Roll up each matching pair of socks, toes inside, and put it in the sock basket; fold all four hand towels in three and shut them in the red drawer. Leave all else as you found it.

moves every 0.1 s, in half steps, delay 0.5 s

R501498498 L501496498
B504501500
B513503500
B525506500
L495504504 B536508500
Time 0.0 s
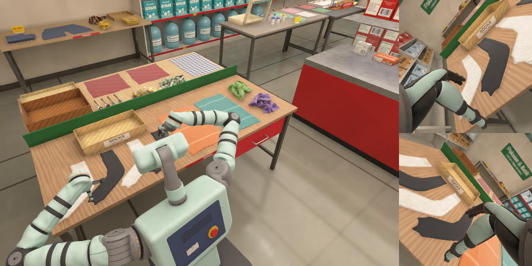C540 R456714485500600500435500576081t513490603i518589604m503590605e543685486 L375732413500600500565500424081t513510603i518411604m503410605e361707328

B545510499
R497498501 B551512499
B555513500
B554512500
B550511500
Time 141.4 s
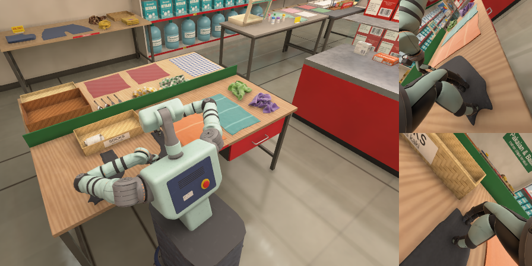C540 R431768561500600500439500579038t513514605i518565605m504564606e517701546 L439768485500600501464501407038t513486604i518436605m503436605e367732425

Lm500499501
Rt500503500i500498500m500497500 Lt500497501i500503500m500502501
R502502497t500505500i500496500m500495500 Lt500494500i500505500m500505500
R503502495 L502504501
R503502495t500505500i500496500m500495500 L503504502t500493499i500506500m500505500
R503502495t500505500i500496500m500495500 L503502502t500493499i500506500m500505500
R505502496i500496500m500495500 L502502504i500506500m500505500
R506502494t501505500i501496500m500495500 Lt500496500i500506500m500505500
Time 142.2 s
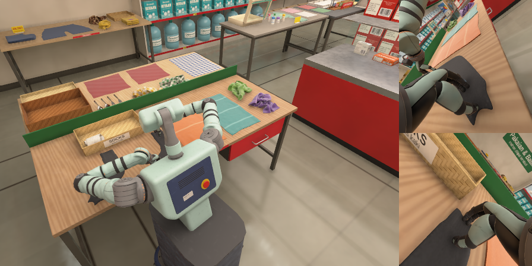C540 R431768561500600500438500579037t512514605i517564605m503564605e517701546 L439768485500600501464501407037t513486605i518436606m503436605e367732425

R504502493t500505500i501496500m500495500 L502504501t500497500i500506500m500505500
R503502495t500505500i500496500m500495500 L503502502t500497500i500506500m500505500
R503502495t500505500i500496500m500495500 L502502501t500496500i500506500m500505500
R503502495t500505500i500496500m500495500 L502504501t500496500i500507499m500505500
R503502495t500506500i500496500m500495500 L501504503t500496500i500507499m500505500
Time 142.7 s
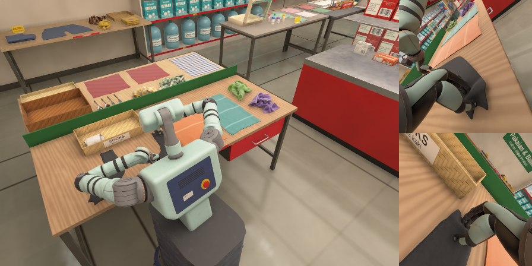C540 R431768560500600500438500579026t512520605i517558605m503556605e518701546 L440768486500600501464501407021t512478604i518444606m504444605e367732426

R503502495t500506499i500496500m500495500 L501502503t500496500i500507500m500505500
R503502495t500506499i500496500m500495500 L503502502t500495500m500505500
R503500495t500506499i500496500m500495500 L503504502t500495500i500506499m500505500
R504500493i500496500m500495500 L502504501t500495500i500506498m500505500
R504502493t500505500i500496500m500495500 L502502501t500498499m500505500
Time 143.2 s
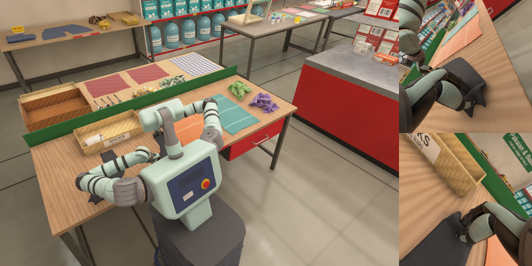C540 R432768559500600500439500579013t512525605i518552605m503549605e518701546 L440768487500600501464501407009t513473604i518452606m504451605e368732427

Rt501505500i500496500m500494499 L502504501m500505500
Rt501506500i500495500m500499499 Lt501490497m500502499
Rt501502499i500495499 Lt503477492i498511495m500504497
Ri500494499 Lt504466484i497518490m501507494
Rt501506498i500497499m501498499 Lt505465482i498521489m501509494
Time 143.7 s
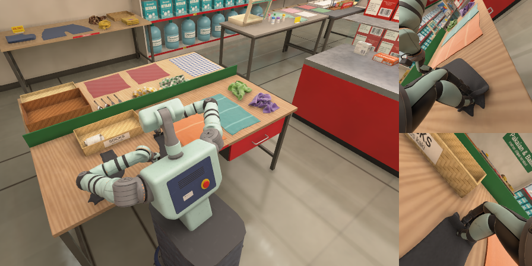C540 R433768558500600500438500579003t512530605i518547605m503544606e519701546 L441768488500600501464501407001t512471605i518458605m504457605e368732428

Rt502518494i499491496m501494497
Rt503529488i498484492m501491496
R503494499t505536482i497479489m501488494 L500496500t505466482i498521488
R503484499 L500484500
R501470498 L501468498
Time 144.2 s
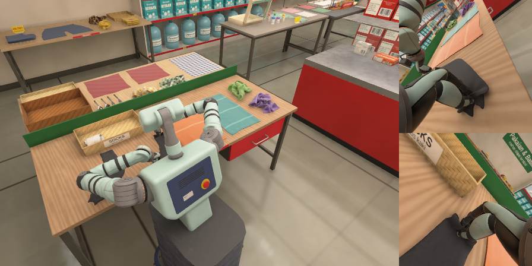C540 R433768558500600500438500579001t512530605i518543606m503543605e519701546 L441768488500600500464500407000t512470605i517458605m503459604e369732429

R499454497i497478488 L501454496t505466482
R498444496 L498446496
R496444495 L496442495
R484442492 L486440493
R470440487 L472442488
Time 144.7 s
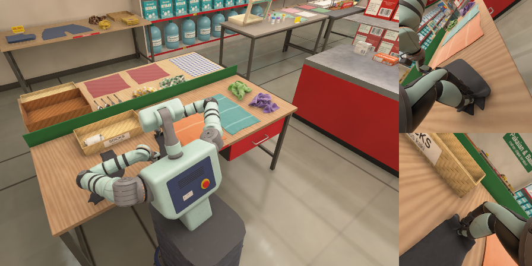C540 R433766558500600500439500579000t513533605i519544606m503542606e520700546 L441766489500600500464500407000t512469605i518459605m503459604e368731429

R459444482 L459446482
R452450477 L451450476
R450464474 L450464474
R451478472i497477488 L453480473
R454488471 L453490473
